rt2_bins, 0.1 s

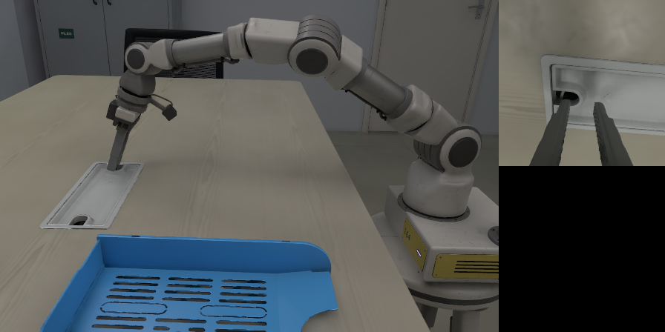R 730 -43 24, 34 0 -94, 0 100 0, 29. Camera 441 834 401, -1 -92 -40, -100 0 3

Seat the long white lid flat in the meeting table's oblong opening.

0 126 128 139 127 129 128 59
